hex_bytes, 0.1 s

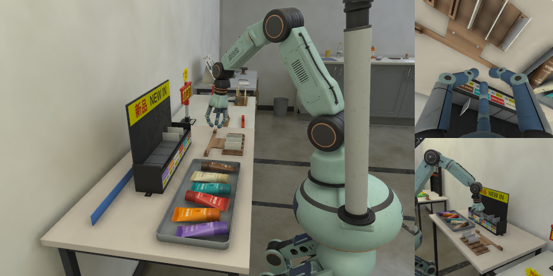R 37 434 1191, -12 99 2, -18 0 -98, 22, tips 0 -19 147, 17 10 147, -17 9 146. Base. Camera 567, 0 39 92, 100 1 0

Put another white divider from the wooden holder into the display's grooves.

8FB764802800800800D78800800800800800800800800800800800800
